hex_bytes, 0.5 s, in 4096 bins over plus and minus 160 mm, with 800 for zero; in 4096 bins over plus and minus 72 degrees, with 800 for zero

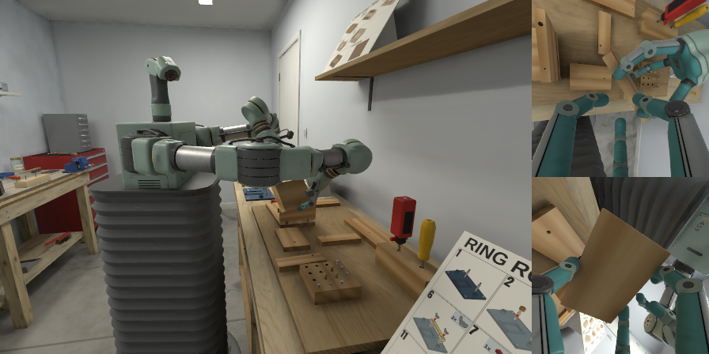R 85 225 813, -61 53 59, -37 -85 38, 98, tips 0 -69 146, 43 31 148, -40 30 148. L 46 181 854, 36 87 -34, 63 -49 -60, 40, tips 0 28 147, 24 -14 146, -24 -14 147. Base. Camera 462, 0 22 97, 100 1 0

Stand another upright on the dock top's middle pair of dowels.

7DE80A8217F58027F269B80080080080F7FC7F47F27FC7F4800800800800800800B86800800800800800800800800800800800800
